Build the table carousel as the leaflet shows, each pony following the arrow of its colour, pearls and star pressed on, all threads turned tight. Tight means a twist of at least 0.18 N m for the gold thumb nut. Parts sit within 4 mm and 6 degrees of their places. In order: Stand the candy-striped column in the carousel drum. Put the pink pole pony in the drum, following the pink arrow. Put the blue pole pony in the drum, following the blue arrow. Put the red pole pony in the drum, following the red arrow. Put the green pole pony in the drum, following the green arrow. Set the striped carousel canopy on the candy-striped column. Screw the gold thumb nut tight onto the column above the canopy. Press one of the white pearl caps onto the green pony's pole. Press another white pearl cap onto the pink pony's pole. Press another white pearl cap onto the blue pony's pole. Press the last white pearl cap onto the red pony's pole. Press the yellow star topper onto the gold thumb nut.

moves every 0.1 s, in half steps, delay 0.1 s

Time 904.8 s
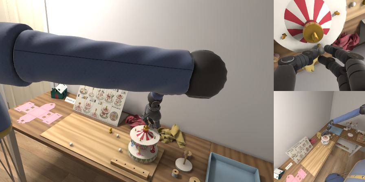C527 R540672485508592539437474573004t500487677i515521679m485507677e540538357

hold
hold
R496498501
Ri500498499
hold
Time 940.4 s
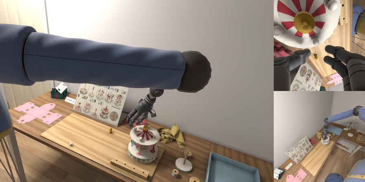C527 R510668482462592509427476435032t500468678i515523678m485522678e538542374

R367502494506474484500
R371508493505470482500t500502500
R369516493505466482500t500501500
R371520493505466482500e482504579
R371524493502466480500e474508595
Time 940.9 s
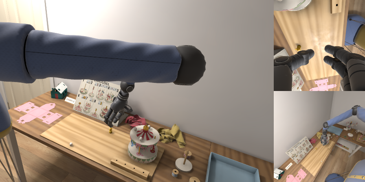C527 R474670480477597505445491417024t500476677i515522678m485522678e536541388

R371528493502464480500e464514611
R373534494501466481500
R372542492499466482500
R379546494499470484500
R385558493498472486500
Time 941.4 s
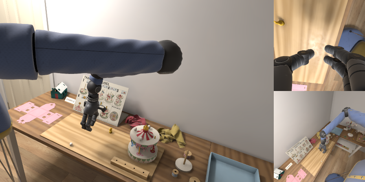C527 R444679478492600502470499405024t500476677i515522678m485522678e526546415

R398570493499480490500
R415576494500486492500e437566575
R446568493e458556542
R474550497e479540515
R493528498
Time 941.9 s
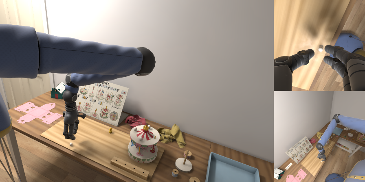C527 R421697476500600500487500401024t500476677i515522678m485522678e508561439

hold
hold
hold
R489514503
R484532503
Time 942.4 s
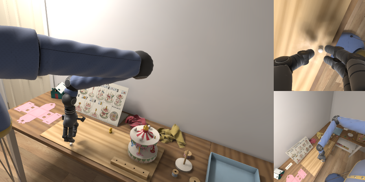C527 R420701476500600500486500401024t500476677i515522678m485522678e508564439

R485540500
R492536500500500500500
R496530501
R498526499
R498516499
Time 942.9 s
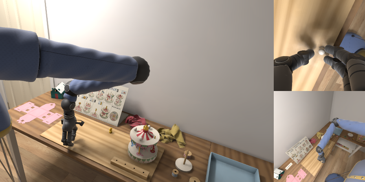C527 R418710477500600500486500401024t500476677i515522678m485522678e505571440

hold
hold
Rt500504500i500496500m500496500
Rt500505500i500495500m500495500
Rt500505500i500495500
Rt500505500i500495500m500495500
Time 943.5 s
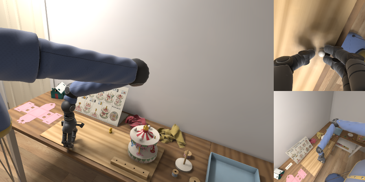C527 R418712477500600500486500401018t500479677i515520678m485520678e504573440

Rt500505500i500495500m500495500
Rt500505500i500495500m500495500
Rt500505500i500494500m500495500
Rt500500499i500499500m500495500
Rt500499499i500500499m500494500
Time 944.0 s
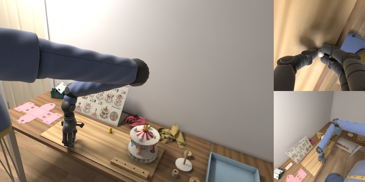C527 R418712477500600500486500401006t500485677i515514679m485513678e504573440

Rm500494499
Rt500506499i500495499m500499499
Rt500508498i500494499m500498498
Rt500507498i500495499
Ri500495498m500496498
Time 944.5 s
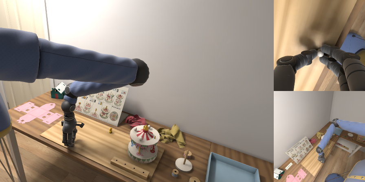C527 R418712477500600500486500401005t500485677i515513679m485511678e504573440

hold
hold
R500478500m500497499
R506454498
R529432498e530444483
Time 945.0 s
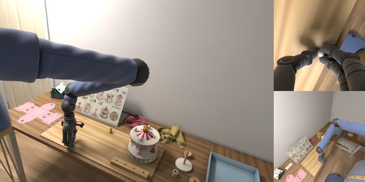C527 R418711477500600500486500401004t500485677i515513679m485511678e505572439

R553420495e546428465
R576412496500502500500i500494498e557416447
R588412493498504501500t500506498
R594416493498504501500t500507497i500493497m500496498
R596420492498504501500
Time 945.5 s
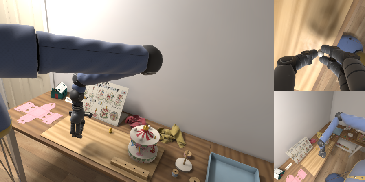C527 R434690475500600501485501401004t500485677i515513679m485511678e517553429

R596422494500504500500
R600424493499506498500
R602428490498506499500
R602432492498506499500t500506498m500497499e532438419
R605432494500504500500t500507497e527442417
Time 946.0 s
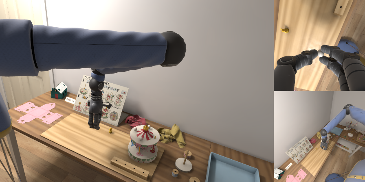C527 R460670473500600500481500402004t500485677i515513678m485511678e530535407

R606436491500504500500t500506498e525448415
R610438490499506498500t500505498i500495498m500498499
R610442492499506498500
R612448491499506498500t500506498i500494498
R612452491t500505498m500498500
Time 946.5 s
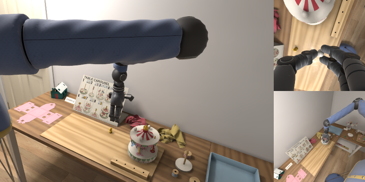C527 R490654471500600500476500403004t500485677i515513678m485511678e536522385

R614458491500504500500e506478444
R618466490500504500500e503482455
R620480491499504498500
R620498489499504498500
R608530491499504498500
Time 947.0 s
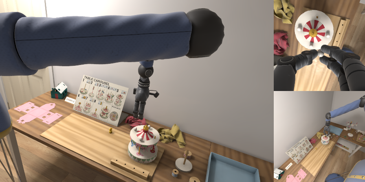C527 R525645468499600500472500404005t500485677i515513678m485511678e538517369

R596560492t500506498m500497499
R563582494t500507497i500493497e503544516
R532588497m500496498e502546520
R508570500e502540514
R498546499
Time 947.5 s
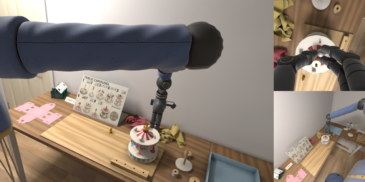C527 R544661467499600499471499404004t500485677i515513678m485511678e539525371

R494522500
R494510500t500505498i500494498m500498499
R496502499
hold
hold
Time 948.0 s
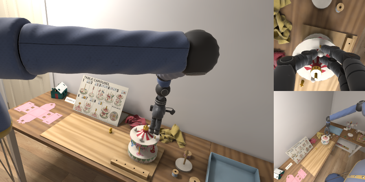C527 R544668467500600500471500404004t500485677i515513678m485511678e539529372

hold
R500506500
R504516499
R504522499
R499522498
R498520499
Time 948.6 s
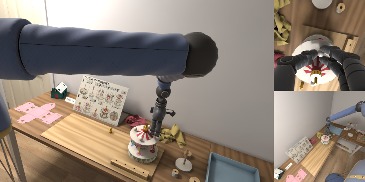C527 R545672467500600500471500404004t500485677i515513678m485511678e539531372

R498516499
hold
R496500499
Rt500506498i500493497
Ri500494498
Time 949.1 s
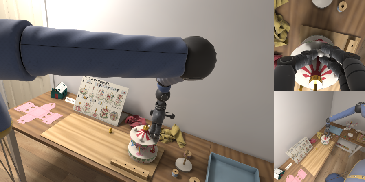C527 R545675467500600500471500404004t500485677i515513678m485511678e539533373

R498498501t500504499i500495499m500498500
Rt500501500i500498500m500499500
Rt500499500i500501500m500501500
Rt500498500i500502500m500502500
Rt500497500i500503500m500504500
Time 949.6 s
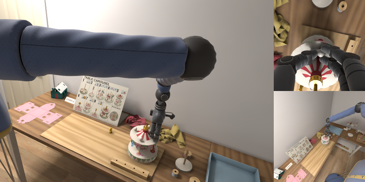C527 R545675467500600500471500404006t500484677i515514679m485511678e539533373

R498498499t500496500i500504500m500504500
Rt500498500
Rm500503500
R496494499
R496484499502500499500m500502500
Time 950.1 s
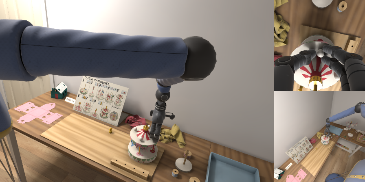C527 R545676467500600500471500404014t500480677i515518679m485516678e539533373

R498474499506500498500t500505500i500494500m500496500
R499476496515500495500t500506500m500495500
R496484493527500492500t500506500i500493500m500495500
R495488489534500490500t500506500i500493500m500495500e506512394
R495490489536500489500t500506500m500495500e501516385
